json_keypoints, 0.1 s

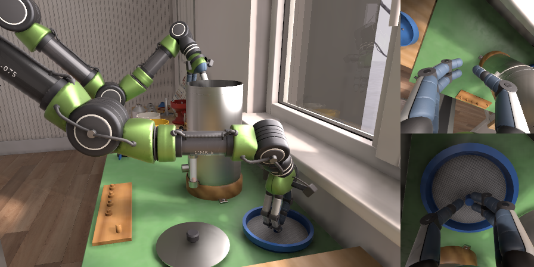R 757 -269 29, -1 0 -100, -81 -58 1, 13, tips 0 -16 145, 12 15 146, -12 15 147. L 655 211 263, 8 -3 -100, 48 -88 6, 18, tips 0 18 145, 12 -17 146, -12 -17 146. Base. Camera 450 -850 452, 18 94 -29, 98 -19 -1
{"right": {"points": [757.3, -269.0, 148.5, 770.1, -259.5, 28.4, 743.1, -279.0, 28.6], "thumb": [0.0, -15.5, 145.5], "index": [11.5, 15.0, 146.5], "middle": [-11.5, 14.6, 146.8]}, "left": {"points": [645.9, 214.3, 382.6, 664.5, 194.4, 264.1, 646.2, 227.9, 261.8], "thumb": [0.0, 18.4, 144.8], "index": [11.5, -16.9, 146.3], "middle": [-11.5, -17.0, 146.2]}, "base": [0.0, 0.0, 0.000]}

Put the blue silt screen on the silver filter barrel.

{"right": {"points": [756.3, -269.5, 139.3, 765.7, -262.8, 19.2, 746.4, -276.7, 19.3], "thumb": [0.0, -10.5, 145.5], "index": [11.5, 10.0, 146.5], "middle": [-11.5, 8.6, 146.8]}, "left": {"points": [645.7, 214.4, 382.3, 664.4, 194.3, 263.9, 646.0, 228.1, 261.6], "thumb": [0.0, 18.3, 144.9], "index": [11.5, -17.2, 146.4], "middle": [-11.5, -17.1, 146.2]}, "base": [0.0, 0.1, 0.000]}
